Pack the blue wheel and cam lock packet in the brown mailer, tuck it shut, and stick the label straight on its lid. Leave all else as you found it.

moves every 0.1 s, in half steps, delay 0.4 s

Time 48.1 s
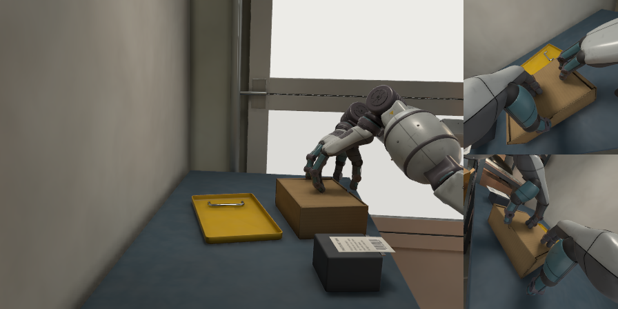C513 R577594589475594476432465435110t521492653i530623654m506623654e716564629 L578590554503600501600497507072t521488653i529397654m506394654e640580455

R498504501
R496506501 L500516500m501501501
hold
hold
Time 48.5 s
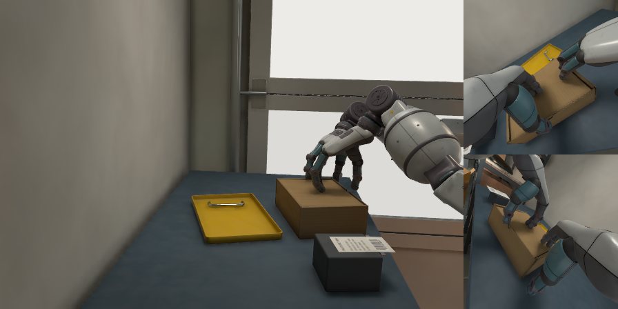C513 R576594589475594477432466435110t521492653i530623654m506623654e716564629 L578590554503600501600497507075t521490653i530395655m506394654e640580455

Li500495499m501502501
hold
R500508502 L494502499499500494500t500496500i500501499m500504500
R501518502 L482476496t500492500i500507500m500507500e478488505
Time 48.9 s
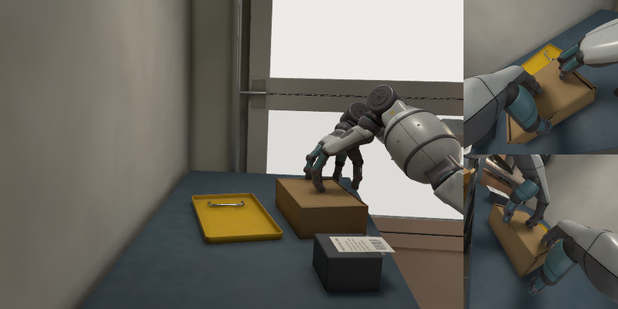C513 R576594589475594477432466435110t521492653i530623654m506623654e716564629 L578590554502600501600497507075t521490653i530395655m505393654e640580455

R503520503 L483458469500500502500t500489500i500511500m500509500e476488480
L497456427501500515500t500489500i500512500m500510500e493498433
L517478393499500522500t500490500i500512500m500511500e520512390
Rm499497501 L528494381497500528500t500491500i500512500m500511500e536512369
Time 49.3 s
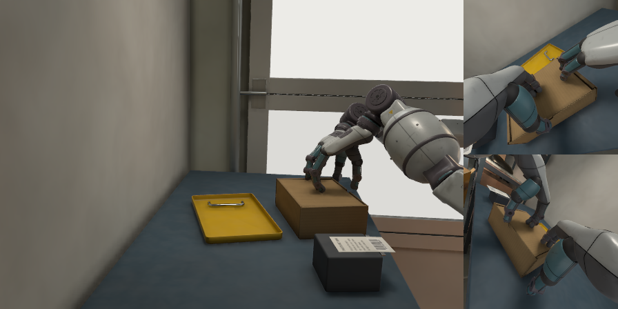C513 R576595589475594476432466435110t521492653i530623654m506623654e716564629 L578590554504600500600496507073t522488653i530393654m506396655e640580455

Rm499496501 L533502380497500530500t500492500i500511500m500511500e546506359
R500510498501500494500 L535506381497500530500t500492500i500504500m500505500e554498352
Ri500499501m499496502 L535506379497500528500t500498500i500504500m500504500e558488351
L535506379497500528500t500497500i500503500e564478351
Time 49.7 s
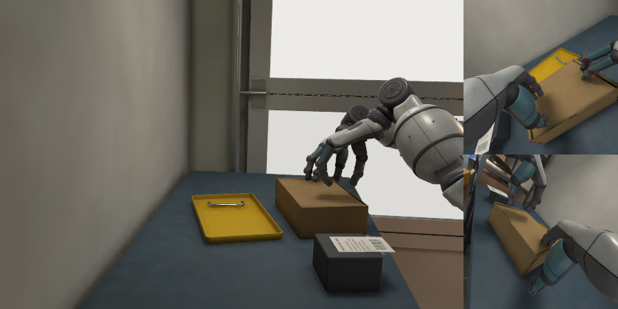C513 R577596590473593476433464435112t521492653i530624654m506626654e717565628 L578582538491600500599509507047t522475653i530408654m506409654e638579443

Rm499495501 L535506379497500530500t500500499i500501500e571466350
Rm500495501 L535506379497500530500t500495499i500503499m500503499e575452351
Rm500495501 L533506380497500530500t500498500i500501500m500501500e578440356
R500512500i500501499 L533506380497500530500t500498500i500502500m500501500e580428363
